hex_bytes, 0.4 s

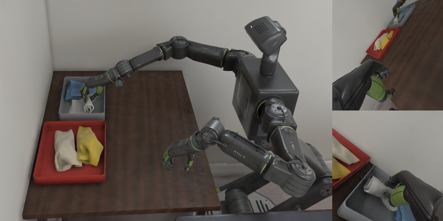R -292 1066 1632, -32 95 -4, -94 -32 -11, 5, tips 14 41 123, 25 59 126, 4 62 126, -13 54 122, -27 54 109. L 103 1004 1139, 0 100 1, 92 0 -39, 39, tips 15 -20 125, 21 -74 125, 4 -74 125, -13 -75 122, -28 -77 109. Base. Camera 1935, 3 56 83, 100 -6 0

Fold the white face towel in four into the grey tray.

7F17828628CB7F47FEFFF800800800800800800800800800800800800800800800800800800800800800961800800800800800800800800800800800800800800800800800800
